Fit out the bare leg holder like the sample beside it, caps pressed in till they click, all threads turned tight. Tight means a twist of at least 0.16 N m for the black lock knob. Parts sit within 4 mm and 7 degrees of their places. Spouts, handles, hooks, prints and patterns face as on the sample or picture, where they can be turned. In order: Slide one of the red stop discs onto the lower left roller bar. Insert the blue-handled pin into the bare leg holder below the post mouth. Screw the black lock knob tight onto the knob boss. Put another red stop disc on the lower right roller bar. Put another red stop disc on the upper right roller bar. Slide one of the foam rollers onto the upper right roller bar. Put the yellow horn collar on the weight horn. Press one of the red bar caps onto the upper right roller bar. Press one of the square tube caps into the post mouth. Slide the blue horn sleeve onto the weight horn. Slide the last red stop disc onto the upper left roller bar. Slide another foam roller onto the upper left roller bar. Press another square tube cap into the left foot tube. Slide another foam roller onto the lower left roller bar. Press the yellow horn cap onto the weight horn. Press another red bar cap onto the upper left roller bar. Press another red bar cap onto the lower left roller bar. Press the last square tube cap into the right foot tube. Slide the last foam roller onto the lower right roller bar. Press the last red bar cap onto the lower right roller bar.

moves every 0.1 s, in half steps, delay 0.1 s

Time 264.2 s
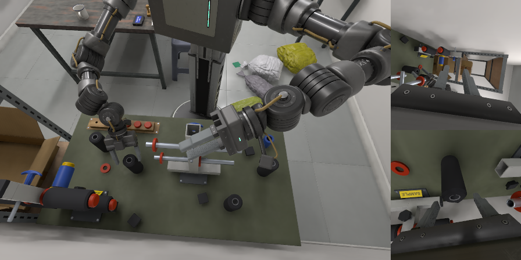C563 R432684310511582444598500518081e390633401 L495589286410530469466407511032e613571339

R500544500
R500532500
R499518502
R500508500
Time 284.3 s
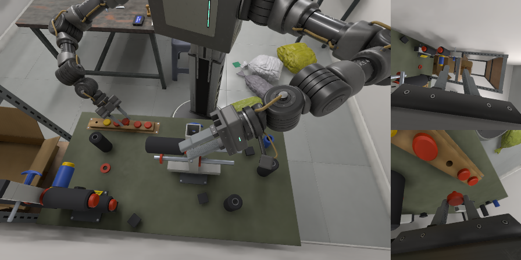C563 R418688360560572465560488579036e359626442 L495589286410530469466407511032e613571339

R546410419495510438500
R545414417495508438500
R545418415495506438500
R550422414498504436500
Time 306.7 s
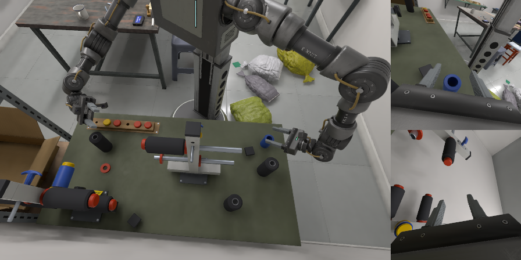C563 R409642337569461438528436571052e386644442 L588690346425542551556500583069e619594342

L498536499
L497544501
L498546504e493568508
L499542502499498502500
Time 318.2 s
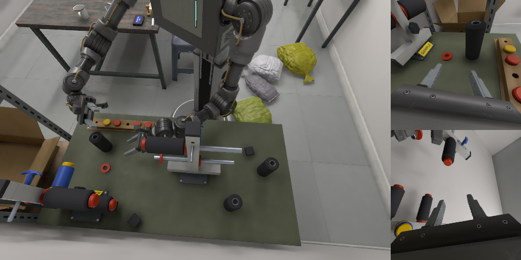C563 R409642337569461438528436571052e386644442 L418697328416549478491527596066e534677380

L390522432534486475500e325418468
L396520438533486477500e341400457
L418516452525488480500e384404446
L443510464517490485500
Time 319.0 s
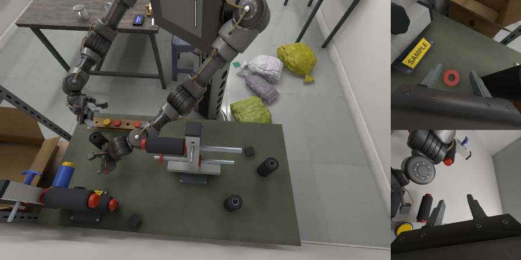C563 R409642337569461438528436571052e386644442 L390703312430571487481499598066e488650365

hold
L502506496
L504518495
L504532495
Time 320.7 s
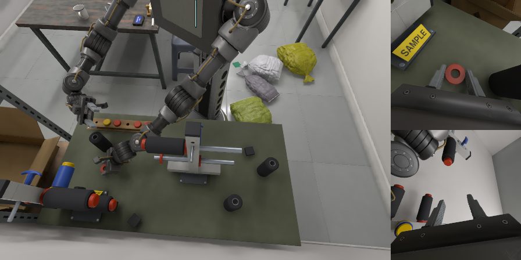C563 R409642337569461438528436571052e386644442 L391714311431571486481501598046e487646361

L500494500500500500490
L501484503
L509472510497504501500
L523460524492510499500
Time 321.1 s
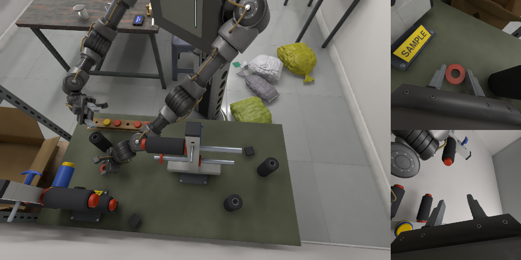C563 R409642337569461438528436571052e386644442 L391713311431571486481501598046e487647362

L543454548486516498500e554578565
L565452569480524496500e572584572
L585460588474530496500e588584570
L595468597472534495500e598572561
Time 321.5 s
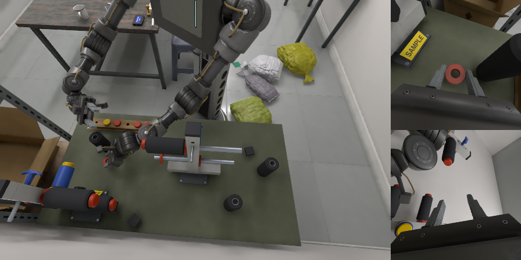C563 R409642337569461438528436571052e386644442 L399704319431571486491510599046e497661374

L600476599472536495500e594560560
L603480598472536495500e581548572
L606484595470536494500e572538579
L607486593470536494500e569530573
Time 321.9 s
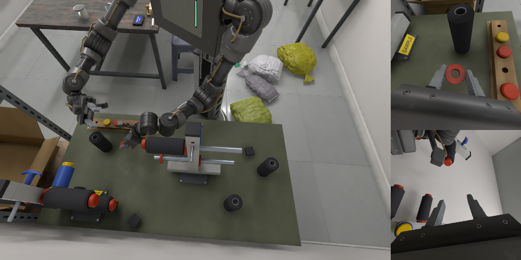C563 R409642337569461438528436571052e386644442 L418698339430571488514530594046e515674387

L612490591469536496500e573524560
L614496587469536496500e584520543
L616500582470536494500e620516508
L617502580470536494500e653508480
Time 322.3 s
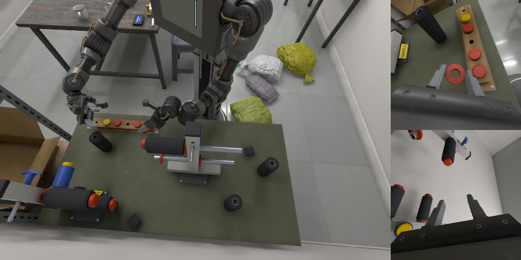C563 R409642337569461439528436572052e386644442 L440695357430570489536549580046e531680401

L622506577472538495500e675496478
L626508577471538497500e668484516
L626510573471538497500e651472563
L628512567471536497500e637460603
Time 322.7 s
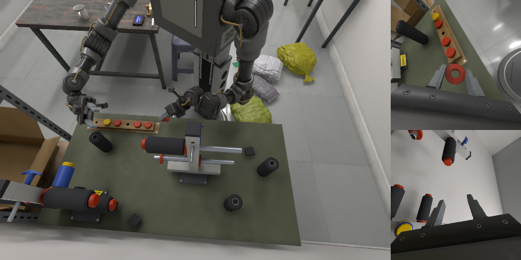C563 R409642337569461438528436571052e386644442 L464696372430571491555561557046e563679401

L627512558470534499500e627444618
L632514553468534498500e620426624
L635518546468536498500e612412617
L636518538468534498500
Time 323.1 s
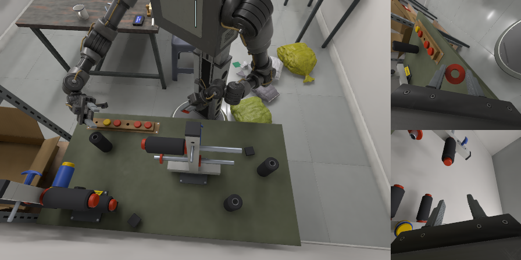C563 R409642337569461438528436571052e386644442 L490698385429571494567569528046e589669423

L636518527468534498500e587398583
L637516519468534498500e576402563
L638514506468536498500e572408536
L637510491468534498500e571410511
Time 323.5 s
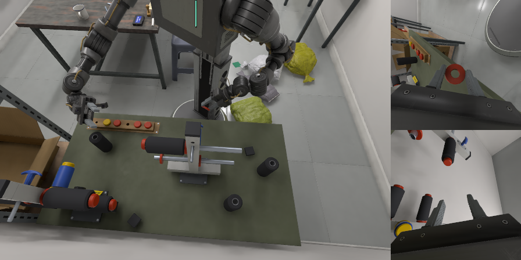C563 R409642338569461438528436572052e386644442 L518701392429570496570571495046e608648441

L631502469468534498500e567424484
L622490448468536498500e544458472
L607478429470536499500e532484459
L585464412470534499500e539484431
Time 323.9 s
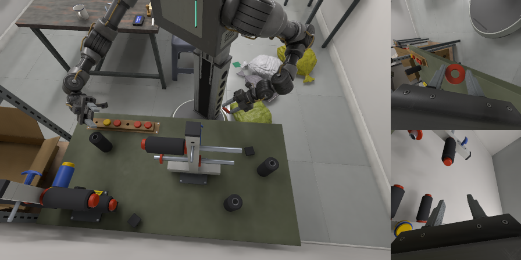C563 R409642337569461438528436571052e386644442 L545701387429571498566565463046e620634440

L565450397470534501500e549474406
L542438390470534501500
L523430384470534501500
L505426386470534501500
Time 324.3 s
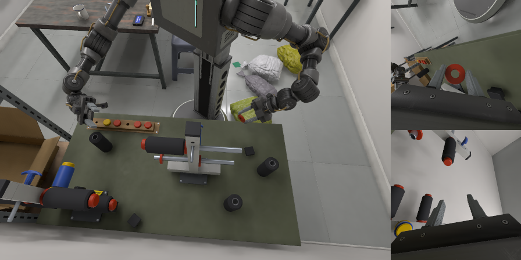C563 R409642337569461438528436571052e386644442 L560692367429570500554554435046e629629423

L493420385470534501500
L482416389470534501500
L475414391469534502500
L469414395469534502500
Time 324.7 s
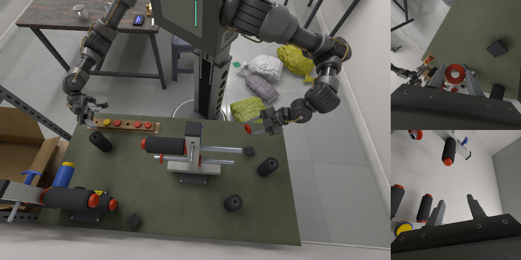C563 R409642337569461438528436571052e386644442 L559676344429571502535538414046e635622397

L465412395469534502500
L461410398469534502500
L459412404469532502500
L459420414473530502500
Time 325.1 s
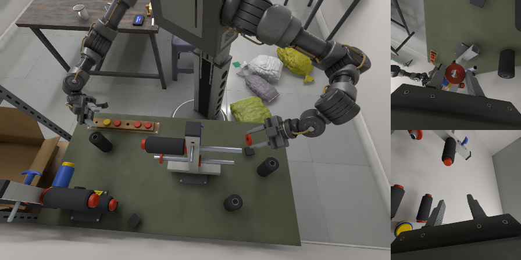C563 R409642337569461438528436571052e386644442 L553658322429570504512518402046e633612373

L466434430478524502500
L475450449484518502500
L486472471488510502500
L494488487
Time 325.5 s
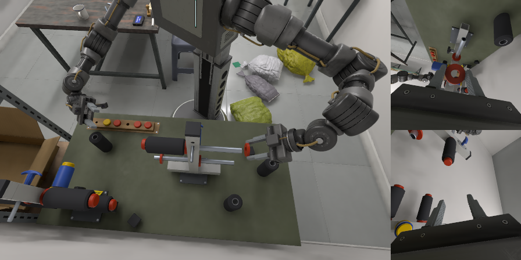C563 R409642337569461438528436571052e386644442 L546644308429571506494502400046e628602356

hold
hold
hold
L499500502
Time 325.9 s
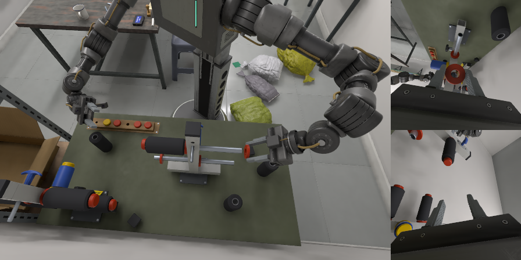C563 R409642337569461438528436571052e386644442 L545643306429570505492500400046e627601354

L497498503
L491498505501500498500
L485498505
L479500504
L471500503
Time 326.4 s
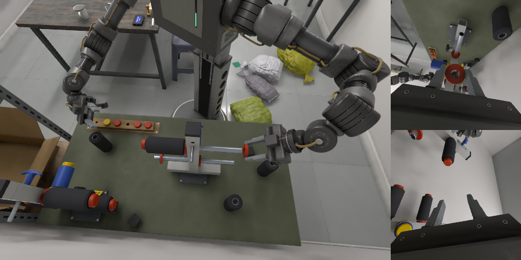C563 R409642337569461438528436571052e386644442 L544643307430571506492500400046e627601354

L455500504e488500482
L440500504
L424500506
L413500508
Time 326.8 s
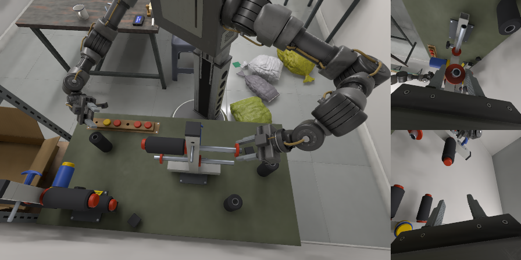C563 R410642337569461438528436571052e386644442 L535643307430571505492500400046e625600350

L408498508
L408498508
L417500507
L428500507
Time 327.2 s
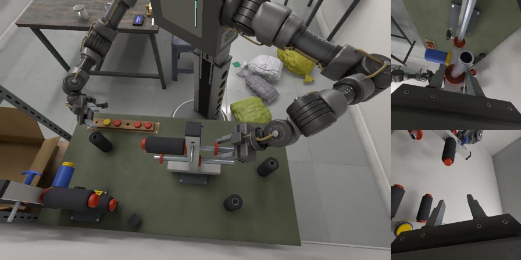C563 R409642337569461438528436571052e386644442 L517643308430571506492500400046e618590340

L450500506
L472500504
hold
L496500500
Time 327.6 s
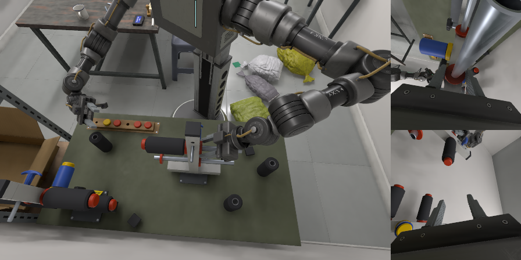C563 R409642337569461438528436571052e386644442 L507643309430571505493500400046e611582333

hold
hold
L496498500500500500514
hold
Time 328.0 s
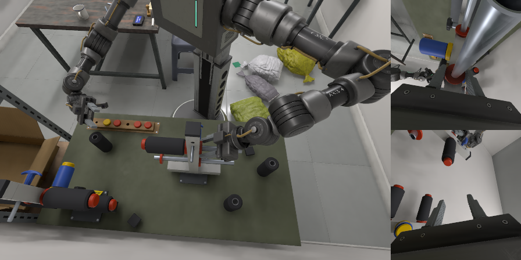C563 R410642337569461438528436571052e386644442 L507643309430571505492500400046e611582333

hold
hold
hold
hold
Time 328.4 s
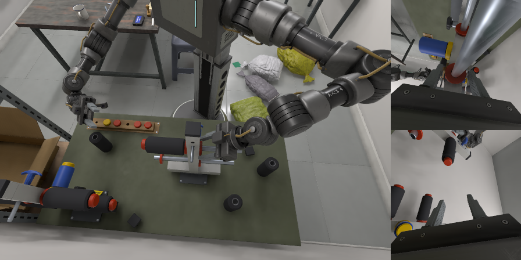C563 R409642337569461438528436571052e386644442 L506643309430571506492500400060e611582332

L504498500
L511490500
L522478498
L535464499
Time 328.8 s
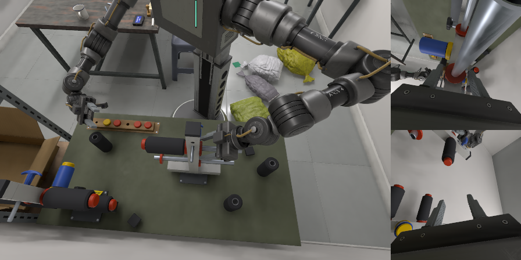C563 R409642337569461438528436571052e386644442 L507642309430571506492500400060e611582333

L553452498501496498521
L569442496502488496500
L587444494503480493500
L603456496505470489500
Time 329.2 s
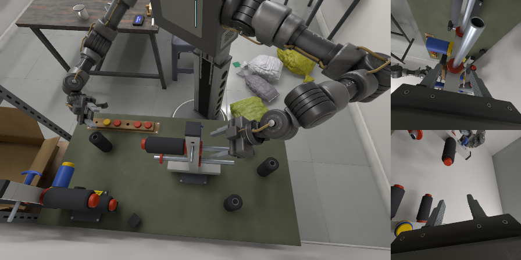C563 R409642337569461438528436571052e386644442 L517633308430572503496501400074e618590340

L616482497506462485500e532554550
L620514497506456485500e539542563
L620550497506454485500e549530582
L614578496505452487500e549532593
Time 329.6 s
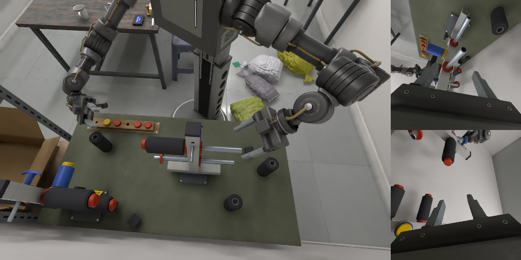C563 R409642337569461438528436571052e386644442 L539629308437577489520503402081e624601350

L605600497505452489500e543536597
L596610498502452490500e534546598
L587616499500452494500
L582620499500452496500
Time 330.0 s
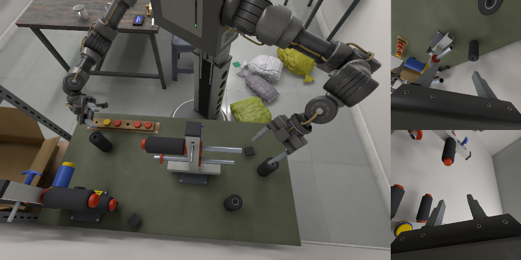C563 R409642337569461438528436571052e386644442 L560647307449582473551504414081e633609369

L576614499498454495500
L569606500497458497500
L556586499496464498500
L541562499498474499500
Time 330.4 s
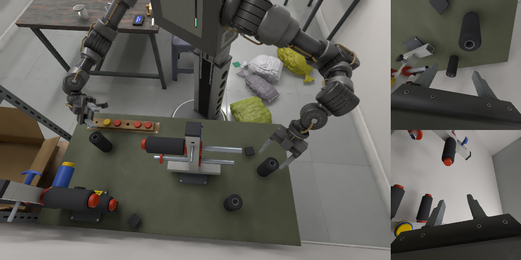C563 R409642337569461438528436571052e386644442 L576670307462582458575502434081e633622387

L522534500498486499500
L509514499
hold
hold
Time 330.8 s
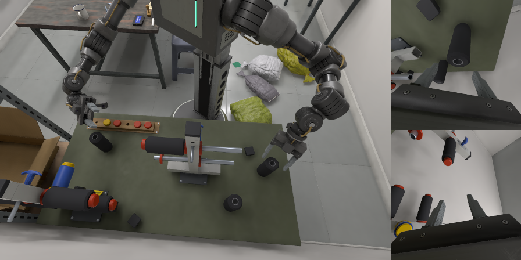C563 R409642337569461438528436571052e386644442 L581679307467582453583501444081e631629394

hold
L498510499
L498524499
L500542500499498497500
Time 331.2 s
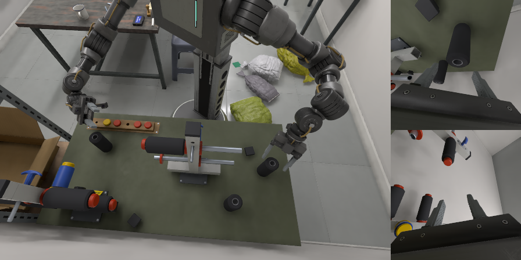C563 R409642337569461438528436571052e386644442 L581680307467582453583501444081e631629394

L500554500
L499556502
L499550502
L499538502
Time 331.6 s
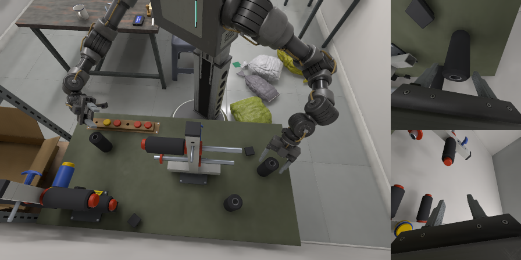C563 R409642337569461438528436571052e386644442 L581690307469582452583499445081e628635396

L500526500
L500514500
hold
hold
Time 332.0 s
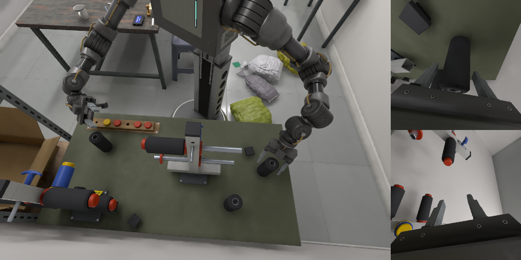C563 R409642337569461438528436571052e386644442 L581695307469582452583499445081e626638397

hold
L502498501500500500460
L500498500500500500460
L500500500500500500460
hold
L500500500500500500460
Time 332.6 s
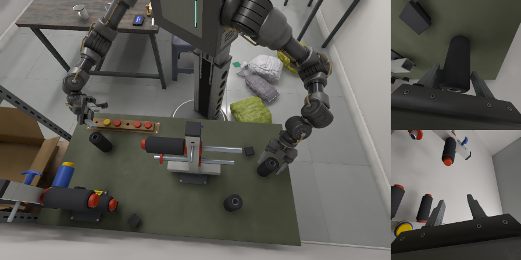C563 R409642337569461438528436571052e386644442 L581695307469582452583499445067e626638397

L500498500500500500490
L500492500500500500490
L499482502499500502490
L497468501497500507500
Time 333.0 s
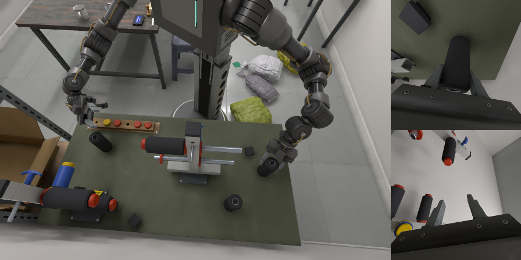C563 R409642337569461438528436571052e386644442 L581694307469582452583499445057e626638397

L496450498496500516500
L491438496493500527500
L484434496490502541500
L483434495487502553500
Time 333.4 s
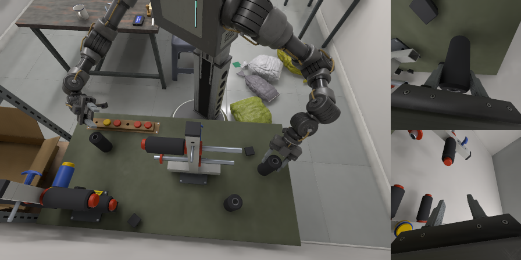C563 R409642337569461438528436571052e386644442 L580685307461577450583506445057e628636399

L485432494485502559500
L486430492486504561500
L483430493488506562500
L483432493490510561500
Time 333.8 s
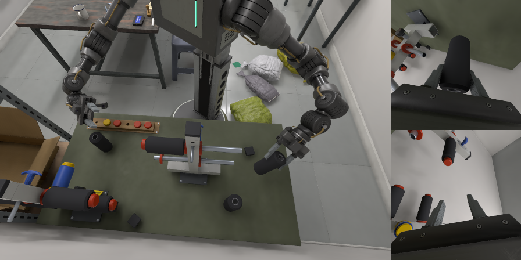C563 R409642337569461438528436571052e386644442 L577672305435552445575532441057e625641405

L483432493490512561500
L481432494490512561500
L478432495493514560500
L476434497493518560500
